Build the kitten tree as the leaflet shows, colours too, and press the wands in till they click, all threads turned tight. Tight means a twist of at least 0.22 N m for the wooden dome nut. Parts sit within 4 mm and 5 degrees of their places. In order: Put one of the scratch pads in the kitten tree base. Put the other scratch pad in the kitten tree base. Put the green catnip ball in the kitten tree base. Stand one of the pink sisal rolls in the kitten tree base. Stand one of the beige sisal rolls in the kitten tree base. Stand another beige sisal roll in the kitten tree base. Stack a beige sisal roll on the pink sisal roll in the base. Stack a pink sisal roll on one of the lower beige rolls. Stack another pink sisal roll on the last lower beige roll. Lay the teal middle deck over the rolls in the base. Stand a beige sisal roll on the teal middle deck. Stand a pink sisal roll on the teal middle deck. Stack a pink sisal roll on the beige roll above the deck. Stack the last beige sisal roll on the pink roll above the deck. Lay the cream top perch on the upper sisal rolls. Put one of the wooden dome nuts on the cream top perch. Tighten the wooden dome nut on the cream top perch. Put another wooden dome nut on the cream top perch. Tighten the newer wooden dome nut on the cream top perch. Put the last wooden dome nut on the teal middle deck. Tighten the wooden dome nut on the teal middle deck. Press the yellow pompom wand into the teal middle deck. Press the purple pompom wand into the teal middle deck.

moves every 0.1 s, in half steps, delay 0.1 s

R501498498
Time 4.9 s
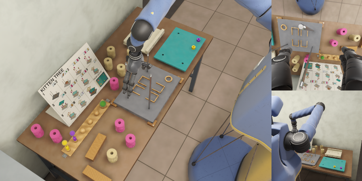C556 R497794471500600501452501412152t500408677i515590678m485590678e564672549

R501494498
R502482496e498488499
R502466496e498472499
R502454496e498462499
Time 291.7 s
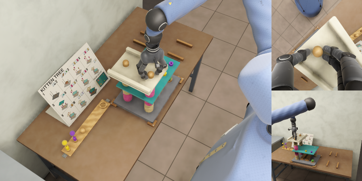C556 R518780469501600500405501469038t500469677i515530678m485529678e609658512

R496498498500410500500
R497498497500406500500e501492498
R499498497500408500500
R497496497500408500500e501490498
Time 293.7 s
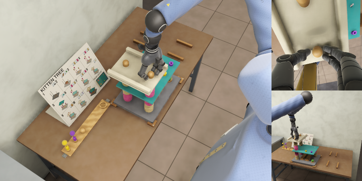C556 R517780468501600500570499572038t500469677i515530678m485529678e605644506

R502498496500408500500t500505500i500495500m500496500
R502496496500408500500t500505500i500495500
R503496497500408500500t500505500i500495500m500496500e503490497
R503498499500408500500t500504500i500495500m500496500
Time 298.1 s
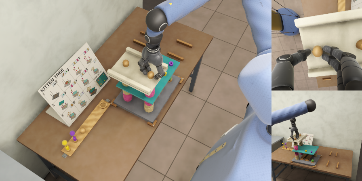C556 R518780469501600500426501567037t500470676i515530678m485528678e610662513

R501498498500418500500
R500496500500408500500i500499500e503494499
R500496500500406500500
R498498499500406500500e501492498
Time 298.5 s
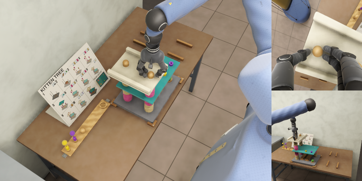C556 R518780469501600500401501512038t500469677i515530678m485530678e609660512

R499498497500406500500
R499496497500406500500e503494499
R496496498499406502500e502492496
R496498498500406500500
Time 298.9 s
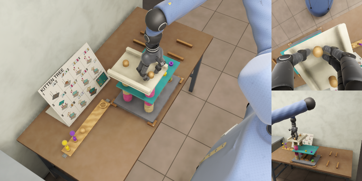C556 R517780469501600500418501443038t500469677i515530678m485530678e609658511

R499498497500406500500e499492497
R497496497500406500500
R497496497500406500500e498494499
R497498497500406500500e499490497
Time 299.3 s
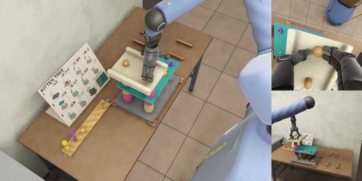C556 R517780470501600500475500403038t500469677i515530678m485530678e608655510

R498498495499406502500
R498496495500406500500e499492497
R500496496500404500500
R498498495500406500500t500509500i500491500m500493501e497488497
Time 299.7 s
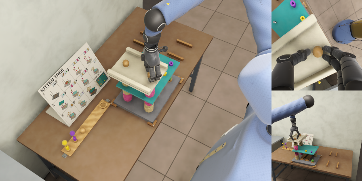C556 R516780469502600500546499411038t500469677i515530678m485530678e607652509

R501498494499408502500t500512500i500488500m500489501
R501496494500406500500t500511500i500489500m500489500e499490497
R501498494500406500500t500501500i500501500m500494500
R499498493500420500500t500509496i500493497m500494497e497490497
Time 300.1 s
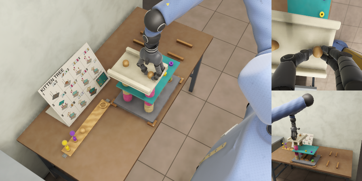C556 R516780469502600500589499455023t500477678i515522679m485523679e606649508

R500498496500456500500t500519491i500485494m500486494
Rt500528487i500478491m500480491
Rt500528487i500477491m500479492
Rt500528487
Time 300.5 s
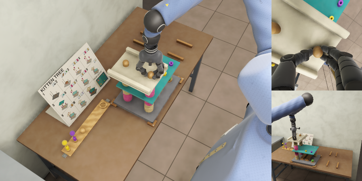C556 R516780469502600500600498491020t500479676i515522678m485521678e604648507

Ri500477491
hold
R502494496m500480492
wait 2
R501494498500532500500
R501494498500566500500e510512507
R503494499502578501500
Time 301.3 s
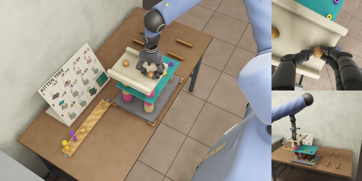C556 R516780469502600500597498474020t500479676i515521678m485520678e605648508

R501494498502578501500
R501494498500578500500e508514506
R503494499500578500500
R501494498500576500500
